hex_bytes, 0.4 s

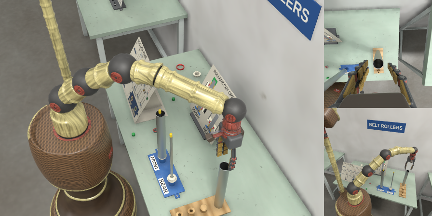R 211 1174 820, 1 100 0, 33 0 -94, 64. Base. Camera 1539, -2 73 68, 100 3 0

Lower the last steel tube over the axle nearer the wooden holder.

7DC7FF9E2800800800845800800800
